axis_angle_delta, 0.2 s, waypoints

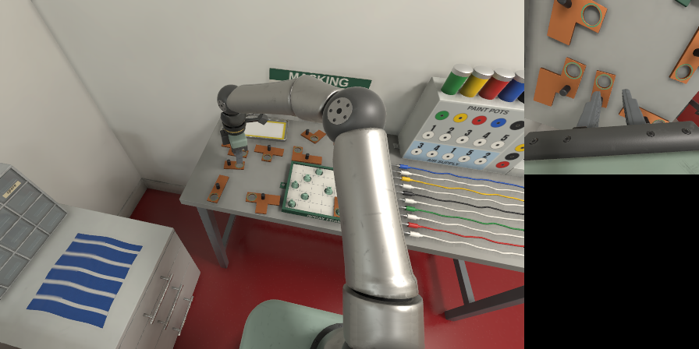R 549 370 70, 0 0 -100, -87 -49 1, 30. Camera 6 166 704, 60 13 -79, 22 -98 0

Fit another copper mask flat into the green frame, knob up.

position: 0.7 3.2 -1.2; rotation: 0.02 -0.10 1.00 5.0
